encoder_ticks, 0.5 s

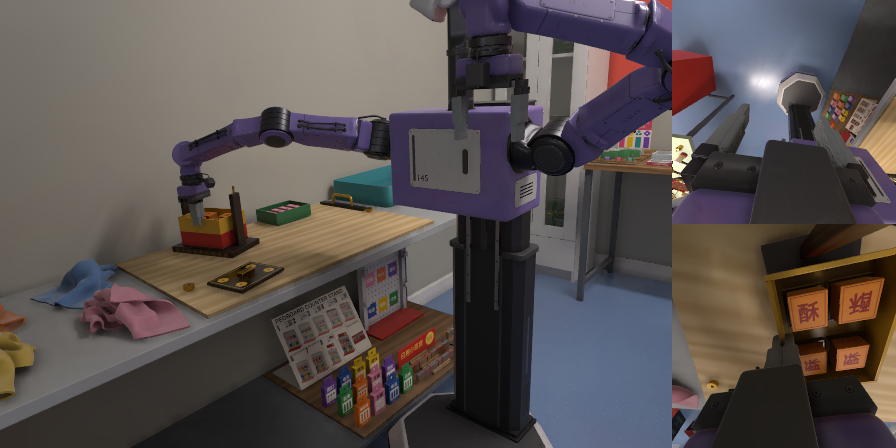R joints 108 32 -63 50 79 -88 24, 414 -725 122, -1 0 -100, -94 -33 1, 4. L joints 159 59 62 115 4 -135 104, 350 240 409, 0 0 -100, 0 -100 0, 94. Torso joints 732. Base. Camera 1107 660 510, -65 -70 -28, -72 69 -8
3277,2407,1333,2622,2946,1048,2316,4,3857,2716,2749,3351,2095,509,3231,94,732,0,0,2048

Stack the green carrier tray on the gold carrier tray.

3285,2406,1329,2620,2943,1040,2321,19,3857,2717,2749,3352,2095,509,3231,94,732,0,0,2048
